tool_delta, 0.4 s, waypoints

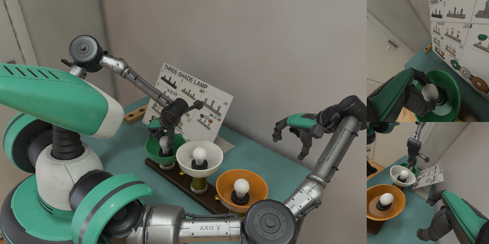R 293 549 662, -9 99 11, -56 -14 82, 70, tips 15 5 124, 23 90 125, 6 89 125, -10 40 66, -21 39 60. L -77 682 858, 0 100 0, 58 0 -82, 37, tips 15 -21 124, 24 -73 125, 6 -72 125, -10 -40 63, -21 -39 57. Base. Camera 823, -1 57 82, 100 1 0

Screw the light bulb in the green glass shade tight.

R500499500500500500499t500500500m500500500l500500500 L502500499500500579485t501483496i499509498m500509498r500500496l500500496 B500500500
